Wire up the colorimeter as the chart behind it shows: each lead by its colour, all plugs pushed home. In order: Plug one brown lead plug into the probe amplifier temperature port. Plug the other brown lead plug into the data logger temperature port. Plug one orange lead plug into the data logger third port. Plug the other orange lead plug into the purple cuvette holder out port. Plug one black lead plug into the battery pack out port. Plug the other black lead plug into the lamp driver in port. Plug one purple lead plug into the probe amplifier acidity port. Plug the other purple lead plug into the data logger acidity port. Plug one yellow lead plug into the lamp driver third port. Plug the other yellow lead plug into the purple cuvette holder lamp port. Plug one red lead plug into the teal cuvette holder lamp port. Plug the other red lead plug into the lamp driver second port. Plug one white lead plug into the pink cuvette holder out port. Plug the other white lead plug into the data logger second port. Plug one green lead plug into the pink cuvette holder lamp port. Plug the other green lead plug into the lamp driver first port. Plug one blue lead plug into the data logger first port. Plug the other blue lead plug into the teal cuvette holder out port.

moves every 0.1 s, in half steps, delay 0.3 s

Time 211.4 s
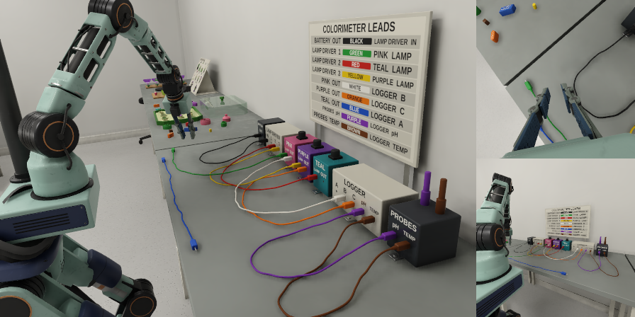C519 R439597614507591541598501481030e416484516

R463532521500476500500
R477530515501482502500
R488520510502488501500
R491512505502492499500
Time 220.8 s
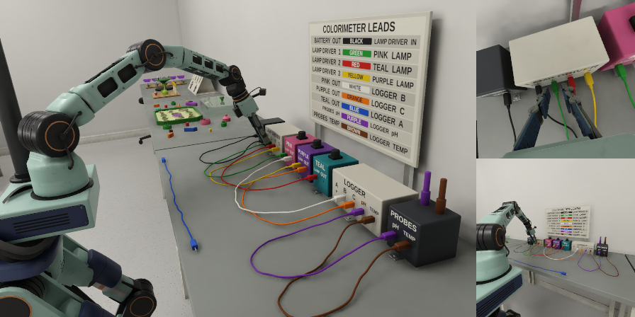C519 R517604602540591512528501404030e430513532

R470490411500522500500
R467500403500526500500
R469502401498528501500
R470504398498528501500
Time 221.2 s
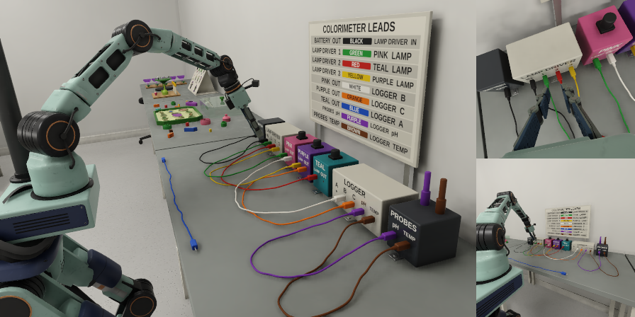C519 R510594592540591509520501402030e423498528

R470504398498526501500
R468504397499526502500
R469504401499528502500
R469504401498528501500
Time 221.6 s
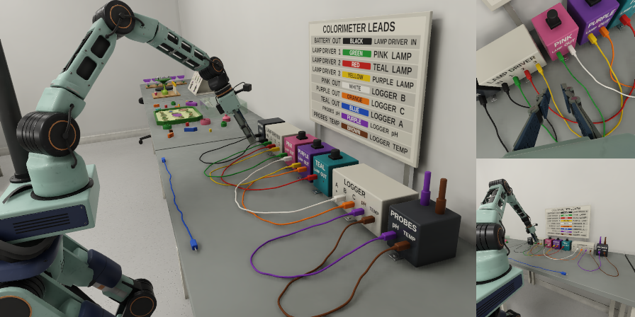C519 R503594570542591501500501400030e414487521

R468504397498526501500
R469504396498526501500
R471504400498528501500
R469504401498528501500
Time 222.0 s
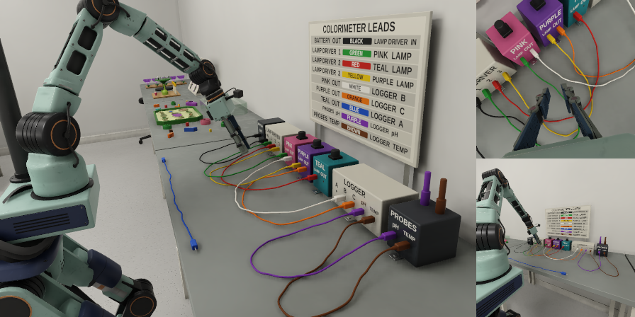C519 R497595550541591494482501402030e407479515

R468504399499526502500
R468504399499526502500
R468504397498528501500
R468504399498528501500
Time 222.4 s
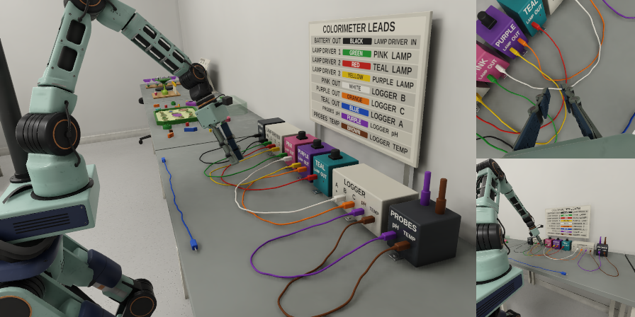C519 R489596525539591484460501408030e402474509

R469504401498526501500
R470504398498526501500
R468502399498528501500
R468504397498528501500
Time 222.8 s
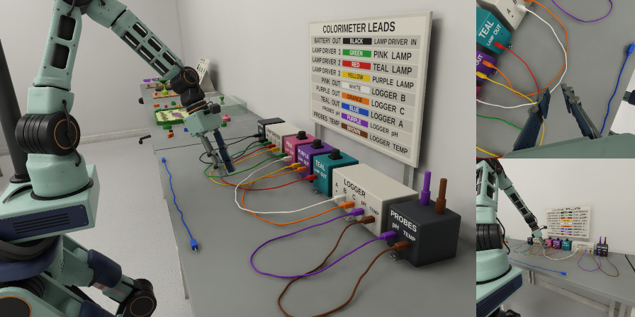C519 R482596502534591477443500418030e399470503

R468504397498526501500
R468504399500526500500
R468504399500528500500
R470506407498528501500
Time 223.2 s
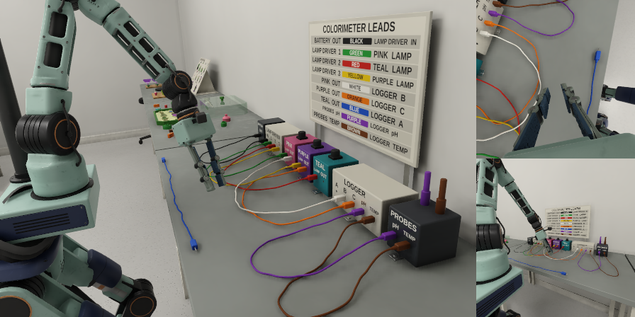C519 R475597480529591470427500431030e397467497

R473512416498526501500
R480520431498526501500
R484528446498524501500
R489530462498522501500
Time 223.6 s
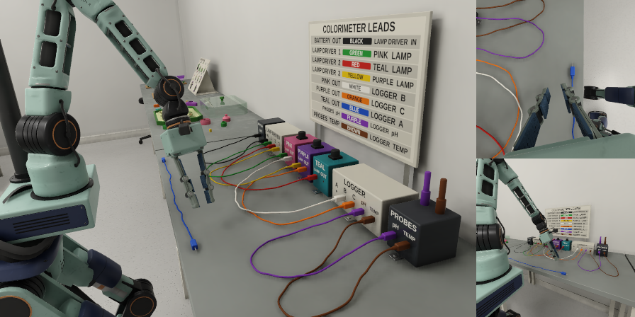C519 R469598461523591466416500445030e399466492

R490528474498518501500
R495520483500512500500
R497512490500508500500
R499506496
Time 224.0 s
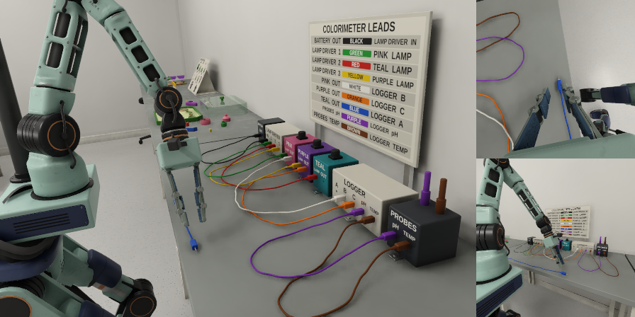C519 R465604446515591461407500464030e407469495

hold
hold
hold
R500508500500502500500
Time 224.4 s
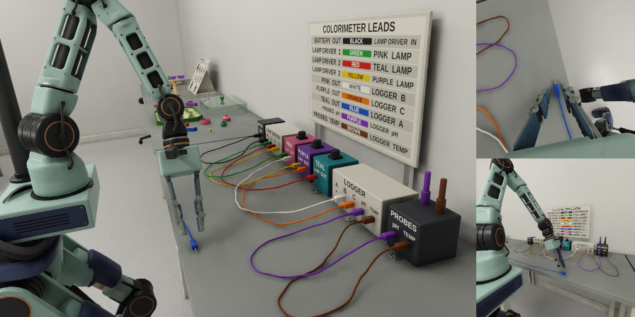C519 R464607443512591460404499470030e412471496

R498518499
R499528498500502500500
R500534500
R500530500
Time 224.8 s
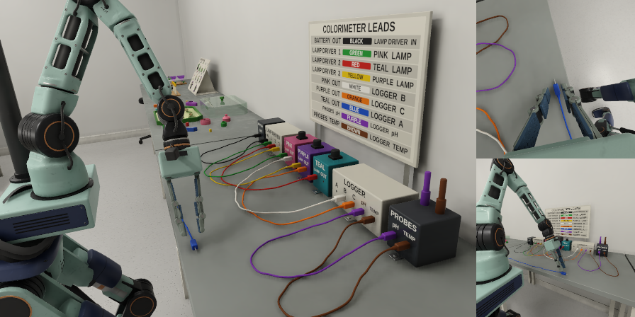C519 R464608443512591460404499471030e412472497

R498522501
R498512501
R500506500500500500490
R500506500500500500490
